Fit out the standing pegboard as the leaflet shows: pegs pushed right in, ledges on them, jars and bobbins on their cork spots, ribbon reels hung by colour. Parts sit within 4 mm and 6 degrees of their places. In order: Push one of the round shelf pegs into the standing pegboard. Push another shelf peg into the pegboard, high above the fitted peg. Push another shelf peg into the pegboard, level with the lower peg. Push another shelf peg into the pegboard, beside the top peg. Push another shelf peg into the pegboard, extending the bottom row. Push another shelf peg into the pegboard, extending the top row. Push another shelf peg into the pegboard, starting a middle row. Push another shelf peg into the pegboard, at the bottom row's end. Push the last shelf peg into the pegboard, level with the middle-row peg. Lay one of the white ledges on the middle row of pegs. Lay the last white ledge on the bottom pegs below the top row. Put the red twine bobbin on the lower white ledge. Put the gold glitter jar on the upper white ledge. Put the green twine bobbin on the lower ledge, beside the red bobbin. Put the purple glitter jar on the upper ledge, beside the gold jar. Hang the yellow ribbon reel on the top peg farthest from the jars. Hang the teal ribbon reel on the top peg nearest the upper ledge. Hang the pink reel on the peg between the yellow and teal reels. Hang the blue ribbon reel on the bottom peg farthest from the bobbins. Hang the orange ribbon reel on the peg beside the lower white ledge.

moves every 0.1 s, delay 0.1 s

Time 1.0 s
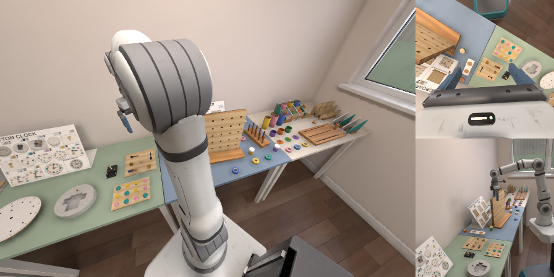C542 R429587371500600501436500423110e483517296 E449542

B492502593
R498501499 B490502602
B490502609
R501499499 B491504613
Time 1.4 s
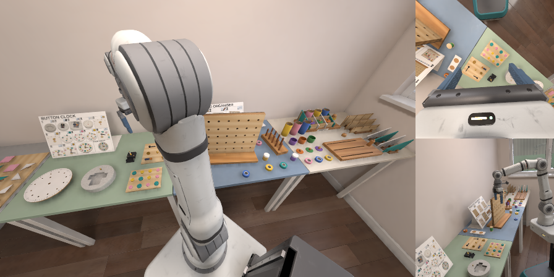C542 R429587371499600501436500423110e482517295 E449542

R496501500500499500500 B491504617
R497501500 B487501621
B488504622
B490508618
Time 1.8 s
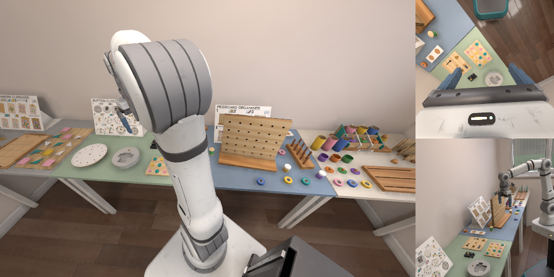C542 R428587371499600501437500422110e481517295 E449542

B488505619
B487503620
B490509608
R493502499 B490510602
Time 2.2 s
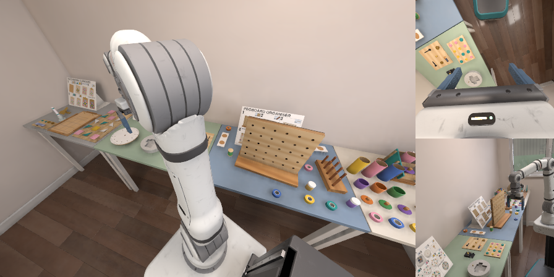C542 R429587371499600501437500422110e482517295 E449542

B487506597
B489509592
B492514579
B491511571
